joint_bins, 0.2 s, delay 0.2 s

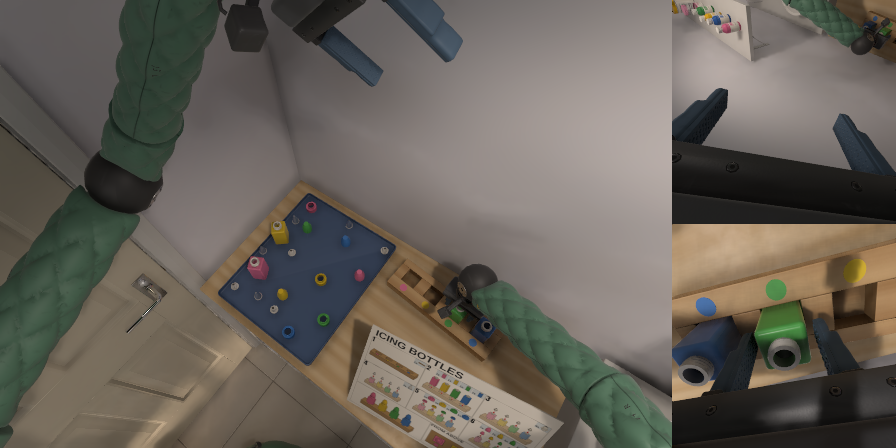R joints 86 62 -120 95 -97 56 -115, 724 -498 76, 1 0 -100, 48 88 0, 58. L joints 91 -6 -34 86 -94 97 -115, 659 -281 913, 0 -75 -67, 42 61 -68, 110. Torso joints 919. Base. Camera 335 -315 1169, 46 17 -87, 25 -97 -6

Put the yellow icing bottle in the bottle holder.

136 132 129 134 130 136 129 135 128 128 128 128 128 128 128 255 127 128 128 128
